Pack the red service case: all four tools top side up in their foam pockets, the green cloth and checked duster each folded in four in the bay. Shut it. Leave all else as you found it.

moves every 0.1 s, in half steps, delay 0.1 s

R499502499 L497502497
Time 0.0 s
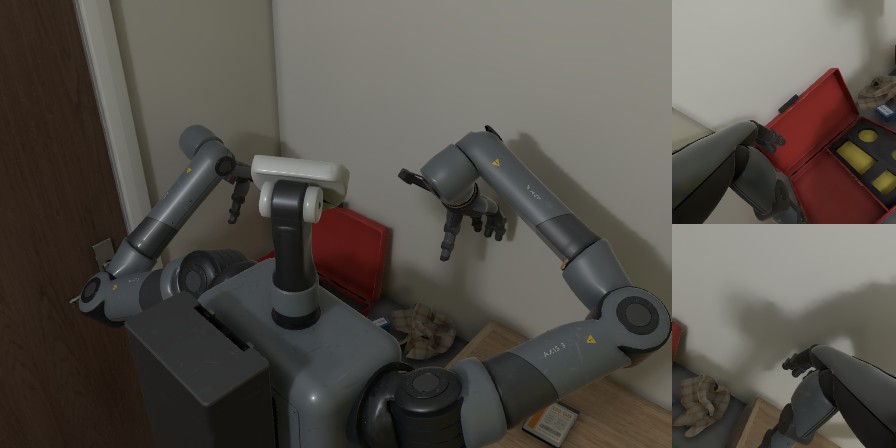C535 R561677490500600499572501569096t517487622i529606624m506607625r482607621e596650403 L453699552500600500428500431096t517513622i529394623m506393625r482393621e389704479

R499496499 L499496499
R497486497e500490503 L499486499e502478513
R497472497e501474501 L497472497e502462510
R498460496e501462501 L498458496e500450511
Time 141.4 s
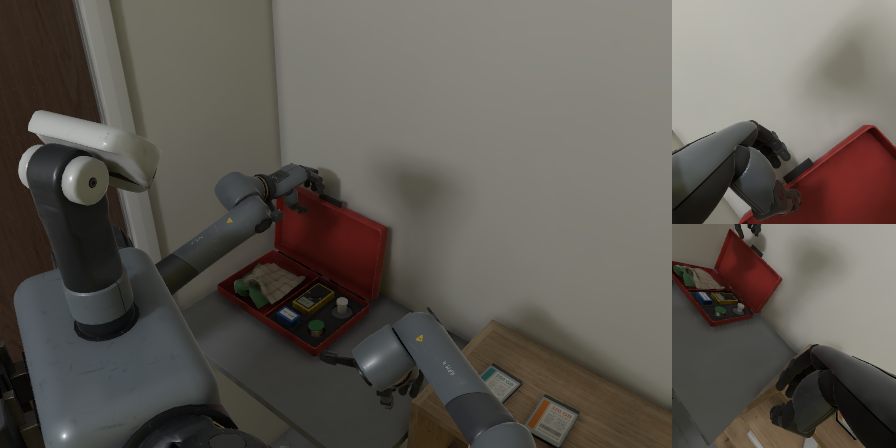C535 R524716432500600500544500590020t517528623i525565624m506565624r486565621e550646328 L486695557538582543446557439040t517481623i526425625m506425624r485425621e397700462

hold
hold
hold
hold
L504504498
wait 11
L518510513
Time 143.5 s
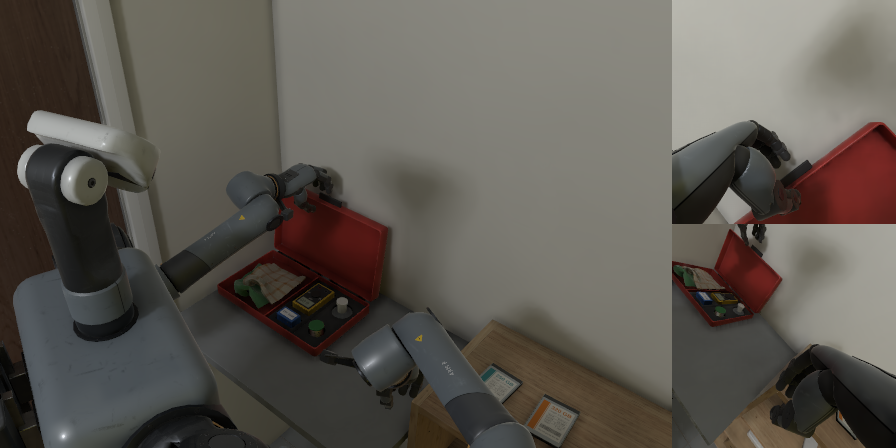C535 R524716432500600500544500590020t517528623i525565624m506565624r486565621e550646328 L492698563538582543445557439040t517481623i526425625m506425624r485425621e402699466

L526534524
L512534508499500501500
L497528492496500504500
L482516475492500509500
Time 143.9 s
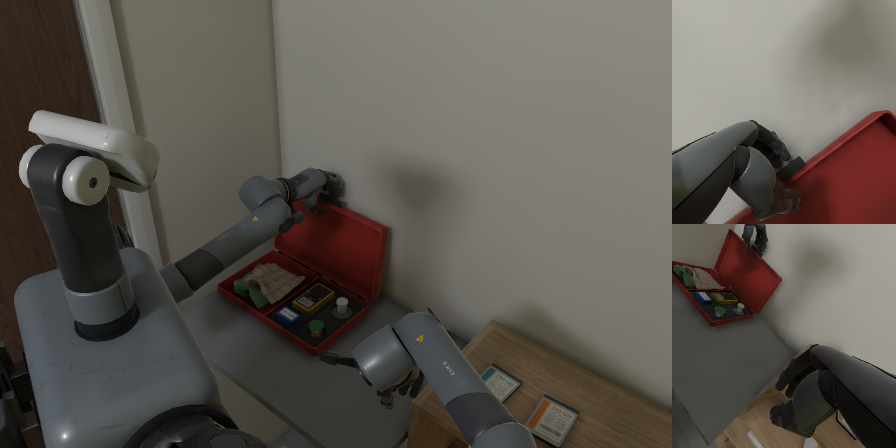C535 R524716432500600500544500590020t517528623i525565624m506565624r486565621e550646328 L496704568538582542445557439040t517481623i526425625m506425624r485425621e408699468

L473504467486500512500
L467504462485500513500i500502500m500502500
L469498460485500513500
L469496460486500512500
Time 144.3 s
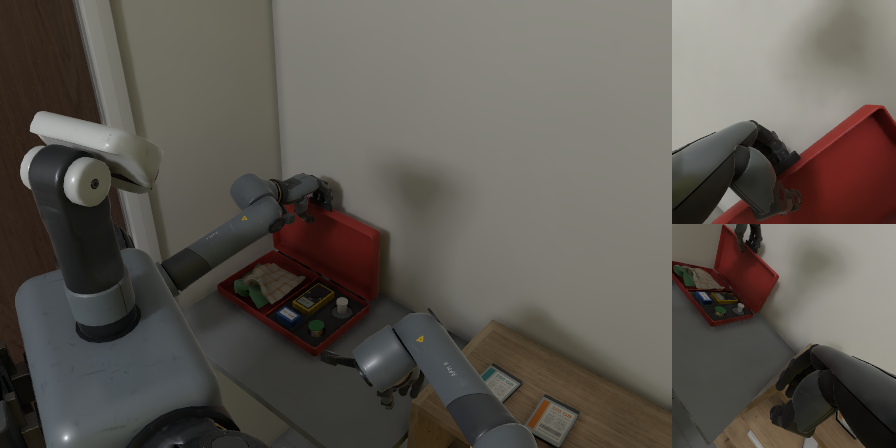C535 R525716432500600500544500590020t517528623i525565624m506565624r486565621e550646328 L489705560531589535441546434040t517481623i526425625m506425624r485424621e401698467

L469498460492500509500
L473502464495500506500
L479504470496500504500
L489504482497500503500
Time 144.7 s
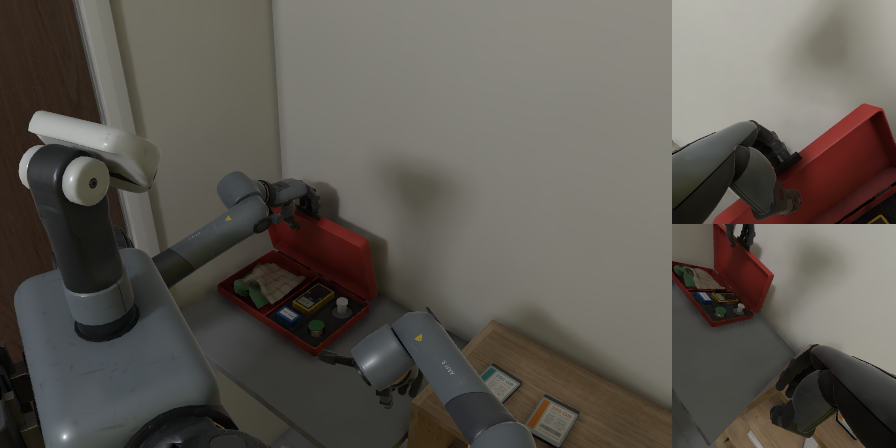C535 R524716432500600500544500590020t517528623i525565624m506565624r486565621e550646328 L481705552525592529439539431040t517481623i526425625m506425624r485425621e394697465

hold
hold
hold
L515496511t500498500i500503500m500503500r500503500
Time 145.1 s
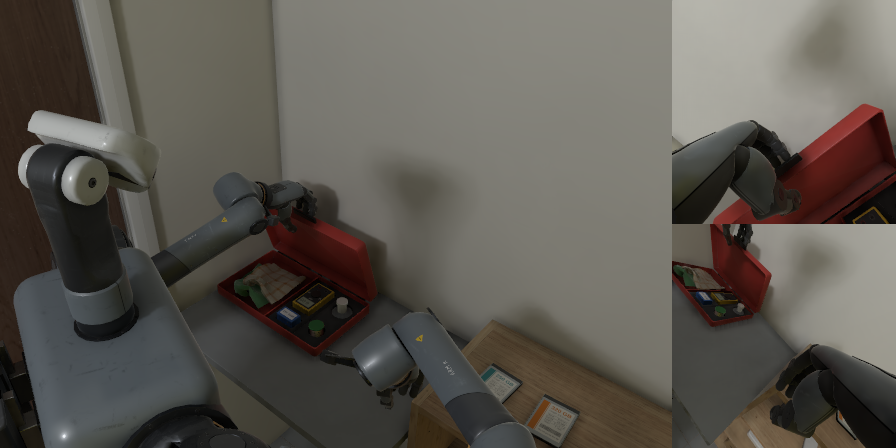C535 R524716432500600500544500590020t517528623i525565624m506565624r486565621e550646328 L481705551525593528438538431040t517481623i526425625m506425624r485425621e392697464

L522492520t500496500i500505500m500505500r500505500
L518496516t500496500m500505500r500505500
Lt500496500i500505500m500505500r500505500
Lt500496500i500505500m500505500r500505500
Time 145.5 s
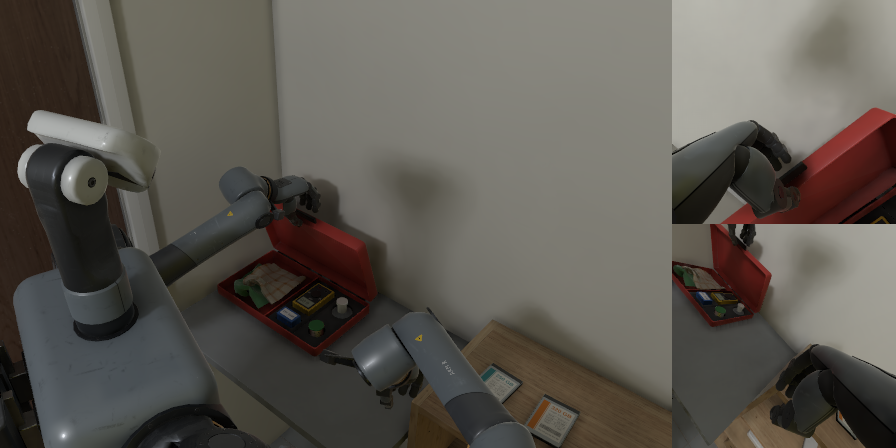C535 R524716432500600500544500590020t517528623i525565624m506565624r486565621e550646328 L483704554525593528438537431032t517478623i526430625m506430624r485430621e395696467

Li500505500m500505500r500505500
Lt500496500i500505500m500505500r500505500
Lt500496500i500505500m500505500r500505500
Lt500496500i500505500m500505500r500505500
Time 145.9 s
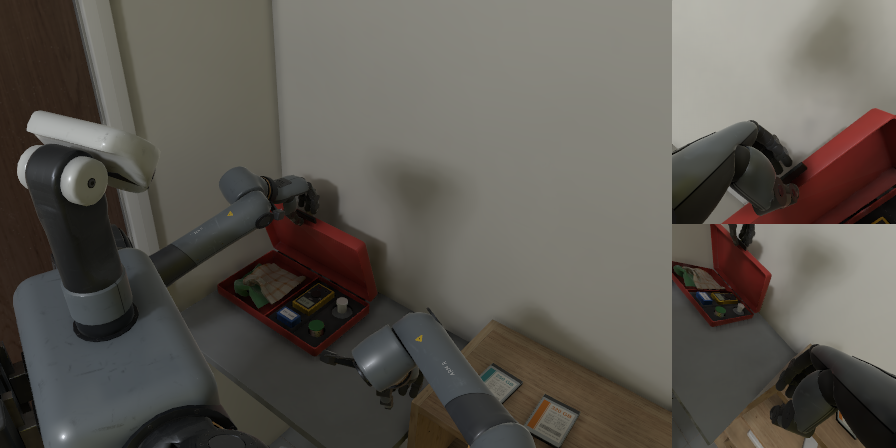C535 R524716432500600500544500590020t517528623i525565624m506565624r486565621e550646328 L483703554525593528438538431021t517474623i525436625m506436625r486436621e395696467

Lt500496500i500505500m500505500r500505500
Lt500496500i500505500m500505500r500505500
Lt500496500i500505500m500505500r500506500
Lt500496500i499505500m500505500r500506500
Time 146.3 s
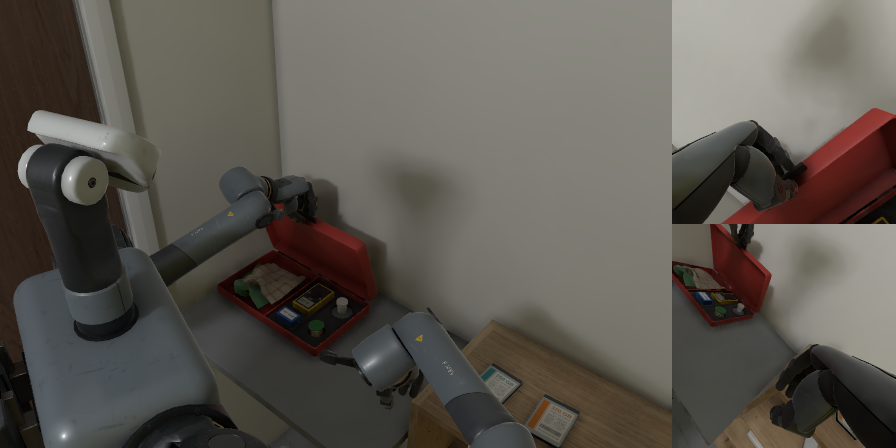C535 R524716432500600500544500590020t517528623i525565624m506565624r486565621e550646328 L483704554525593528438538431010t517469623i524442625m506442625r486442621e395696467

Lt500496500i499505500m500505500r501506500
Lt500495500i500505500m500504500
Lt500498499i500502499m500501499r500502499
Lt501493498i500503498m500501499r500503499
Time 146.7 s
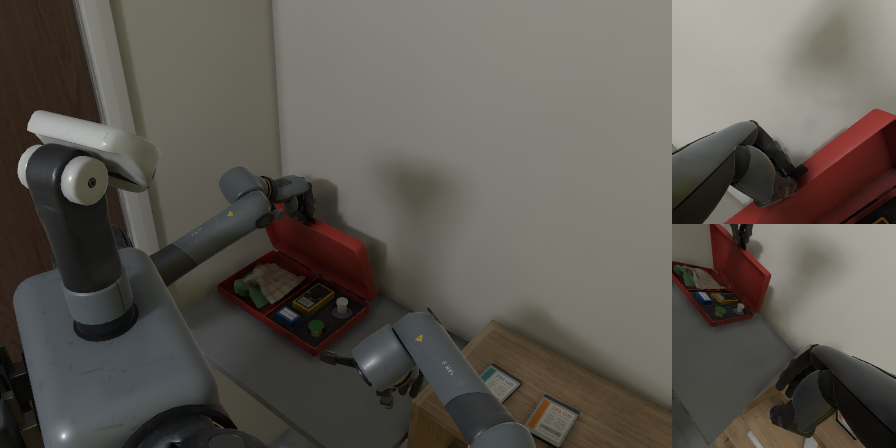C535 R524716432500600500544500590020t517528623i525565624m506565624r486565621e550646328 L483703554525593528438538431003t517467624i524447625m506447625r487447622e395696467

Lt501488496i500505497m500502498
L503502497t501486496i500506498
L495504490m500504499
L489508482503500497500i499507498r500504498
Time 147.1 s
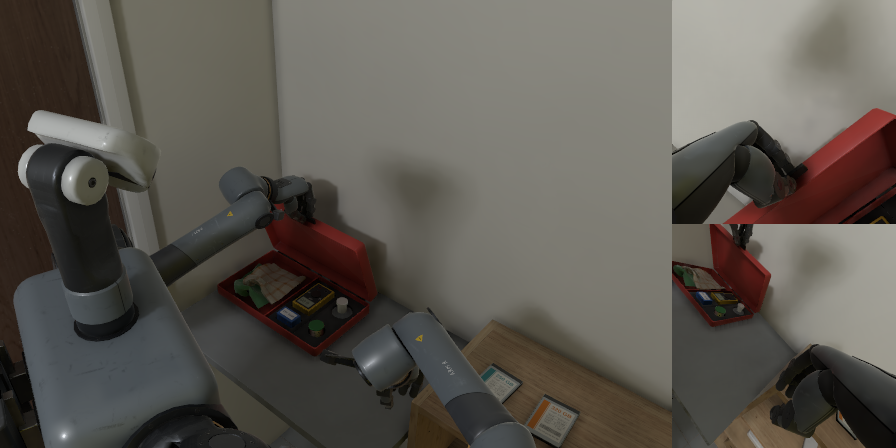C535 R524716432500600500544500590020t517528623i525565624m506565624r486565621e550646328 L483704554525593528438538431002t517465623i524447624m506447624r487447622e395696467

L478516468507500493500m500504498
L466522457510500490500t502487496
L460532449516500485500r500503499
L457540446522500482500
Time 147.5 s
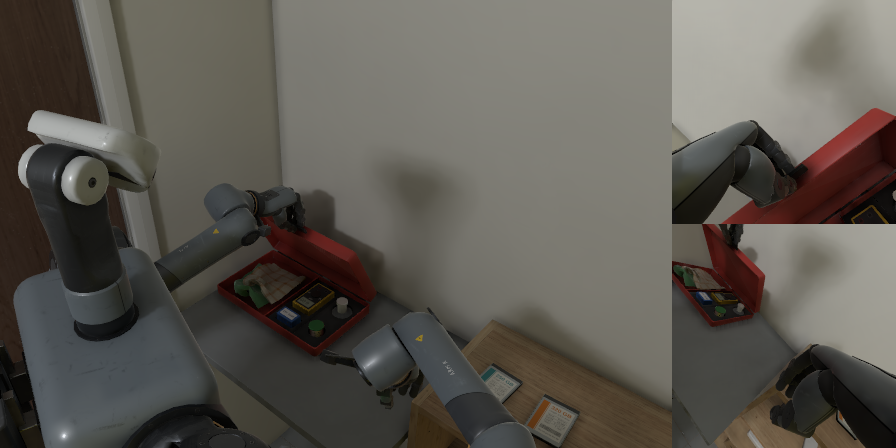C535 R524716432500600500544500590020t517528623i525565624m506565624r486565621e550646328 L477707547530589534441546434001t517466624i524448625m506447624r487448621e389699457

L455548445523500478500
L455556445523500478500
L457564446522500479500
L461568451522500479500
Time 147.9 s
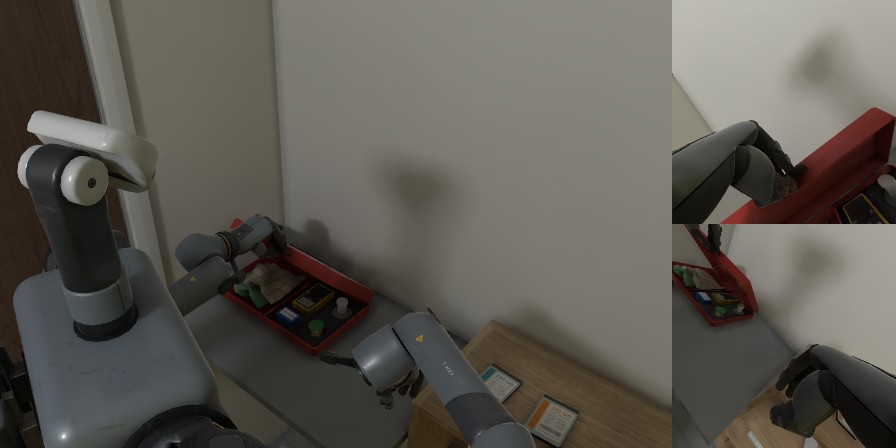C535 R524716432500600500544500590020t517528623i525565624m506565624r486565621e550646328 L467716535544576549450565444001t517466624i524448625m506448624r487448621e383704431

L464574456520500481500
L470576462518500484500
L476572467514500488500
L482566475511500491500i500505497m500502499
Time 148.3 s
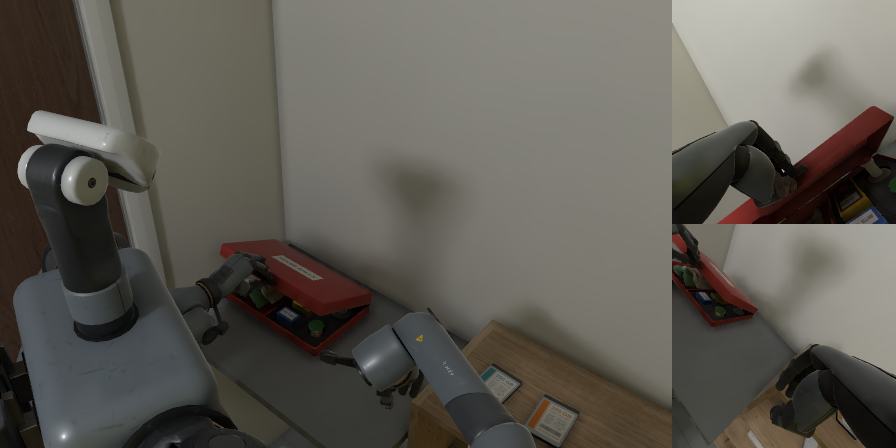C535 R524716432500600500544500590020t517528623i525565624m506565624r486565621e550646328 L459731527553561559459579454002t517466624i524448625m506448624r487449621e382703414

L488560481507500493500
L490554485504500496500
L494546489503500497500
L495540490
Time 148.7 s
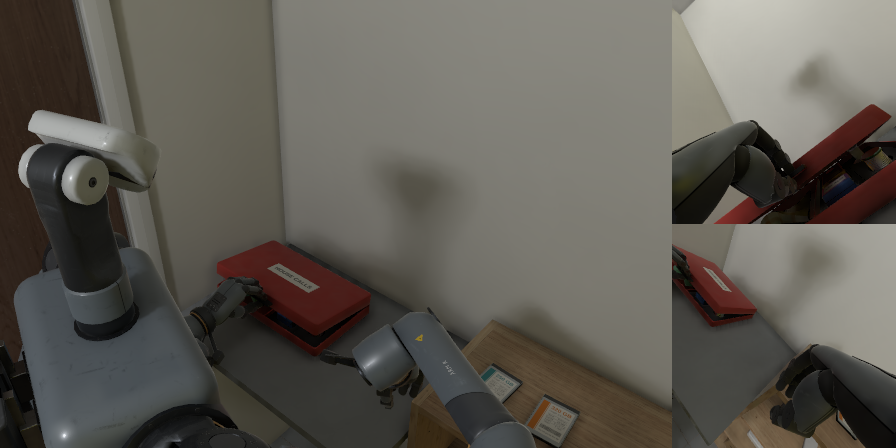C535 R524716432500600500544500590020t517528623i525565624m506565624r486565621e550646328 L456743523556555563464584459003t517467624i524448624m506447624r487449621e383703413

L498532493
L500528494
L500524494499500501500i500504499m500502500r500501500
L501522496
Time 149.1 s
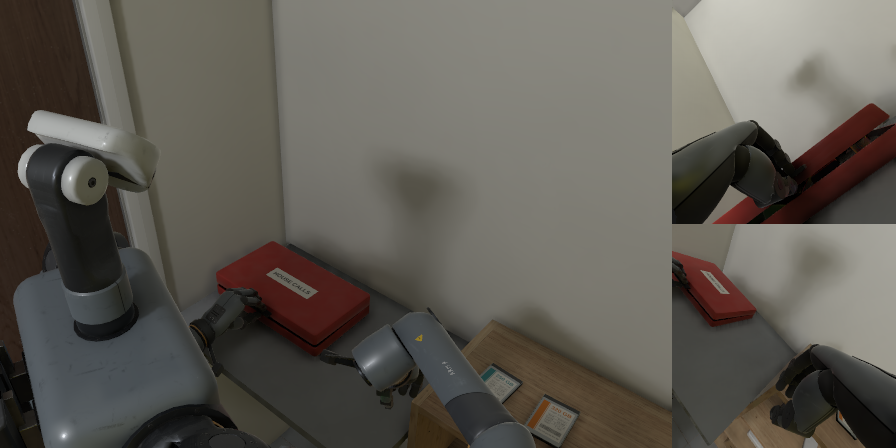C535 R524716432500600500544500590020t517528623i525565624m506565624r486565621e550646328 L456749522556554563464584460004t517468624i524448624m506447624r487449621e384704414

L503522497t502484494m500504499
L503524500
R504504501 L504526501t501489496m500505498r500504498
L504526501t501494498i500505498m500504498
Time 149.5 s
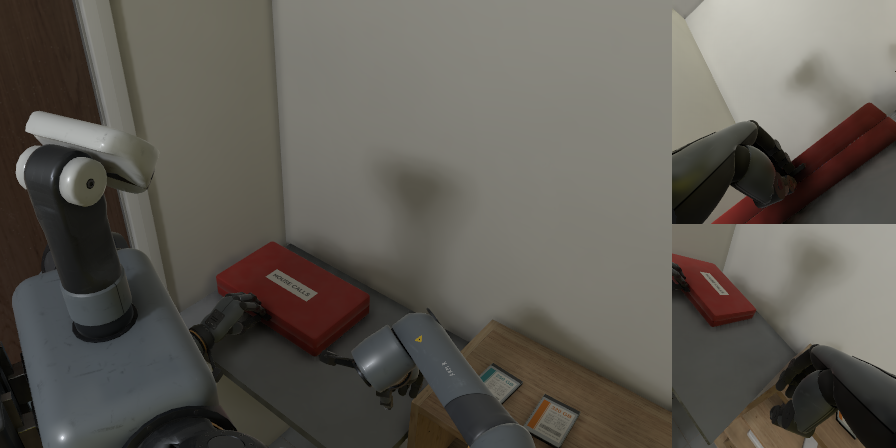C535 R524716432500600500544500590020t517528623i525565624m506565624r486565621e550646328 L455752521556553564465585461004t517465623i524445625m506444625r487447622e385704415

hold
L506524503
Lt500495499m500506498r500504498
hold
L503522500t500496499i500505499m500505499r500503499
L491516486t500499500i500502500m500502500r500501500
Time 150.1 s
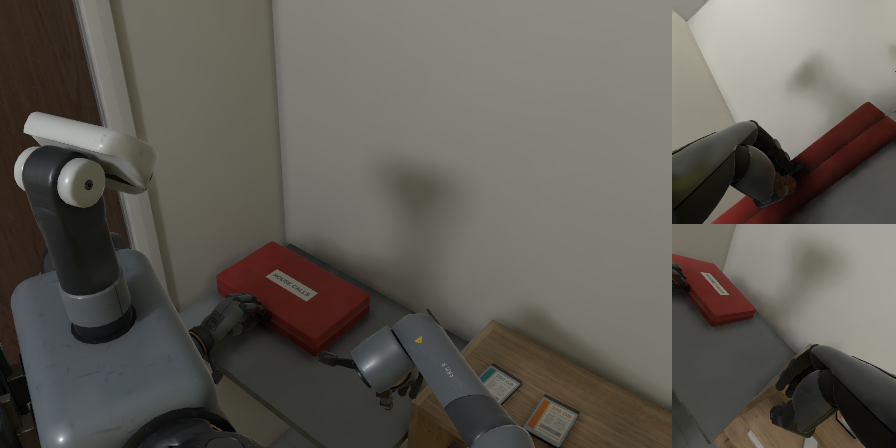C535 R524716431500600500544500590020t517528623i525565624m506565624r486565621e550646328 L455752521556552564465585461004t517464623i524444625m506442626r487446622e385705415

L479502470t500501500i500500499m500500499r500500499
L476472453490500507500t500503500i500501499m500500498r500500499
L478438441486500512500t500504500i500499499m500499499r500499500
L489414441485500513500t500508500i501491500m500493500r499492500
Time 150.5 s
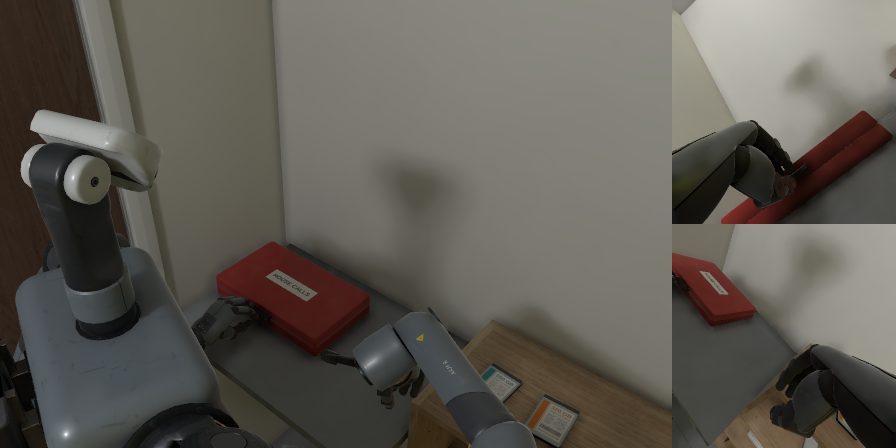C535 R525717432500600500544501590020t517528623i525565624m506565624r486565621e550647328 L451750516555556562463583458005t517464623i524443625m506442625r487445622e381701409

L498412446484500515500t500513501i501487500m500489500r498483500
L503430462485500513500t500510501r499486499
L505454474489502509500t500505501r499493499
L504478487t500501500
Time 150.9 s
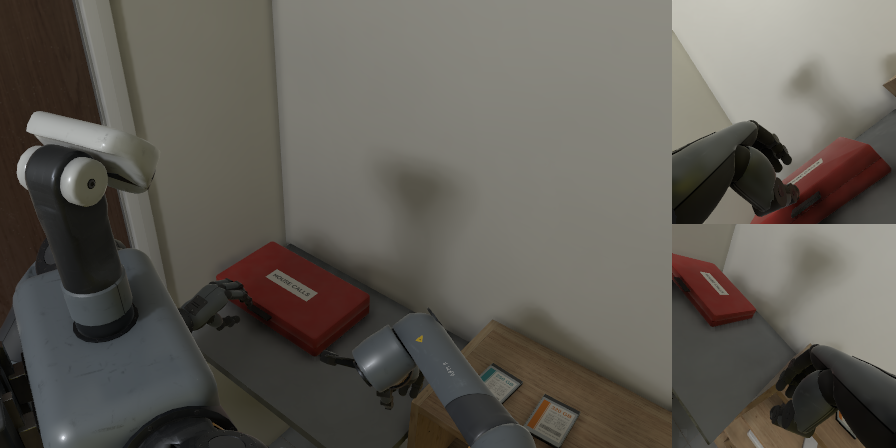C535 R524716432500600500544500590020t517528623i525565624m506565624r486565621e550646328 L448731504547569555454572448029t517476624i526430625m506431625r485430621e374691394

hold
hold
hold
Lm500500499
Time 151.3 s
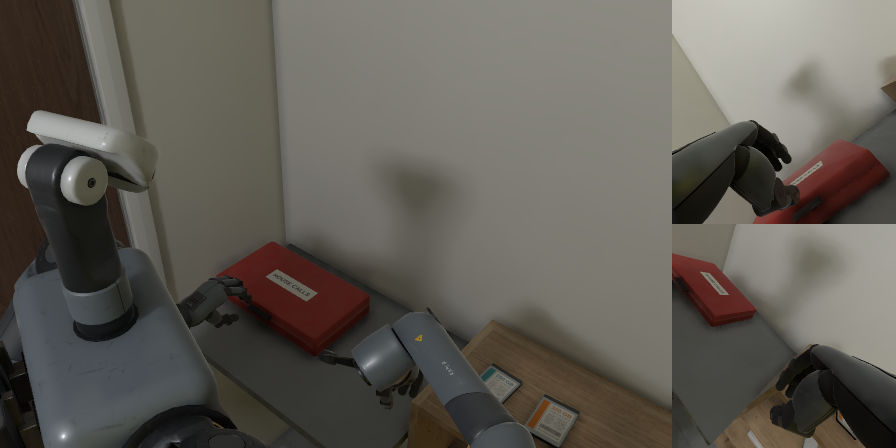C535 R524716432500600500544500590020t517528623i525565624m506565624r486565621e550646328 L448730503547570553453571448030t517476624i526430625m506430625r485430621e373688393

hold
hold
hold
hold
hold
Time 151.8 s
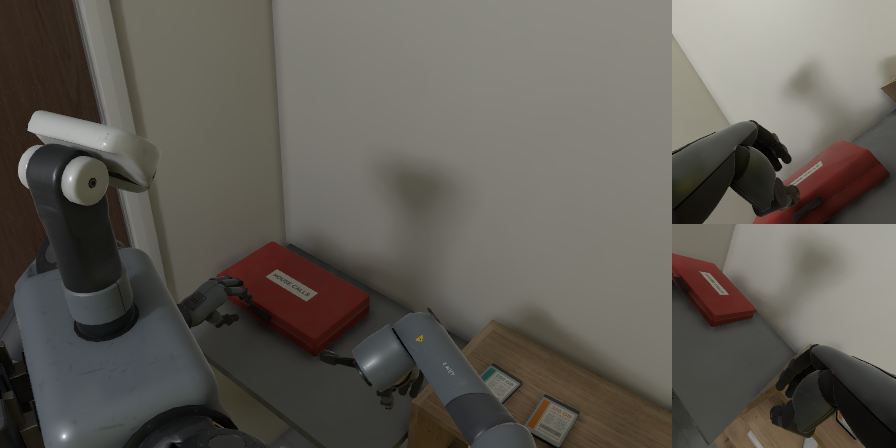C535 R524716432500600500544500590020t517528623i525565624m506565624r486565621e550646328 L448730503547570553453571448030t517476624i526430625m506430624r485430621e373688393

hold
hold
hold
hold
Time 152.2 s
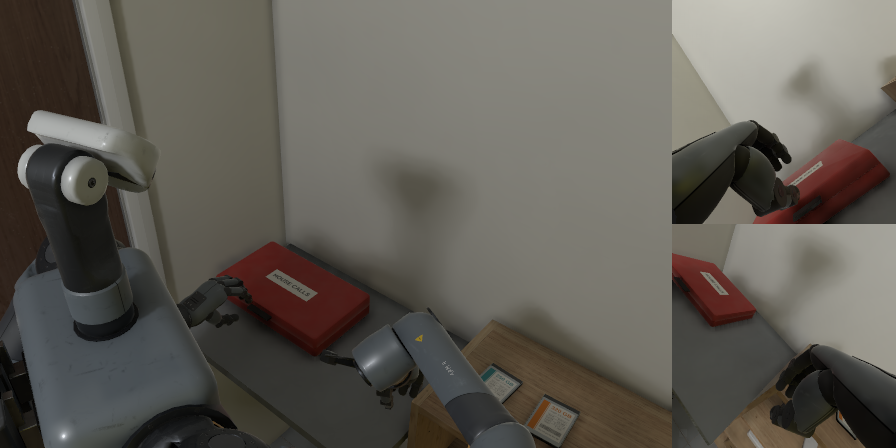C535 R524716432500600500544500590020t517528623i525565624m506565624r486565621e550646328 L448730503547570553453571448030t517476624i526430625m506430624r485430621e373688393

hold
hold
hold
hold
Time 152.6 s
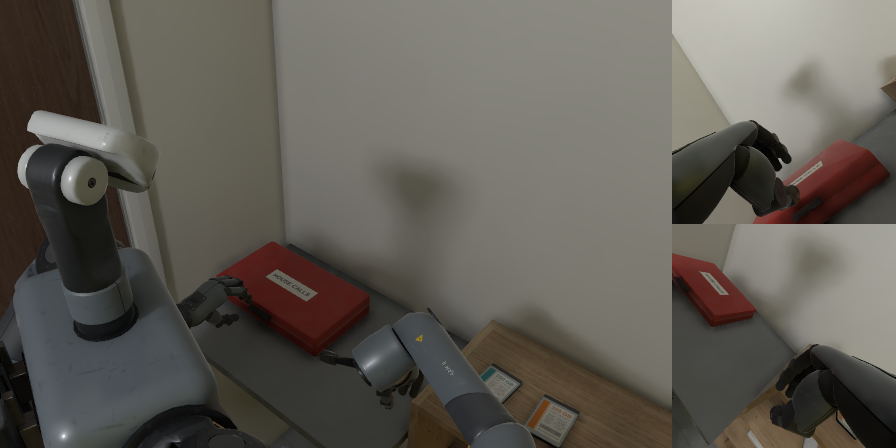C535 R524716432500600500544500590020t517528623i525565624m506565624r486565621e550646328 L448730503547570553453571448030t517476624i526430625m506430624r485430621e373688393

done
